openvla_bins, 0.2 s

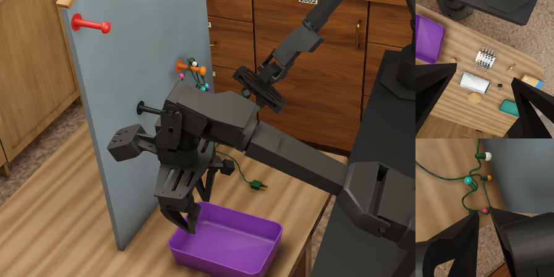R 90 -64 1810, -47 66 59, -76 -64 12, 14. L -18 108 1032, 10 76 64, -30 63 -71, 66. Camera 1177, -8 -78 -62

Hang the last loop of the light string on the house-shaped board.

119 144 146 134 132 118 51 128 128 128 128 128 128 255
